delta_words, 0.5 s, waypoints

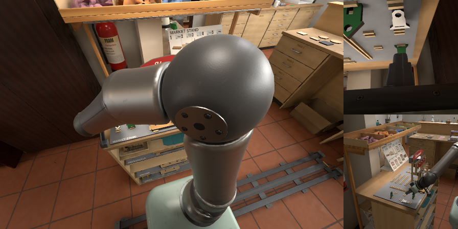R -276 450 368, -19 71 68, -96 1 -28, 0. Base. Camera 550, 0 76 64, 100 0 0

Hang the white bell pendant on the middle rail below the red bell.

R down 35 open 35 B500500500
